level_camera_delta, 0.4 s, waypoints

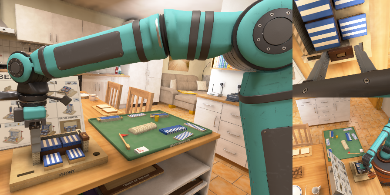R -312 251 438, 0 100 0, 61 0 -79, 54. Base. Camera 1136, 2 18 98, 100 -9 0

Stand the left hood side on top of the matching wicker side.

R513471518502511498500
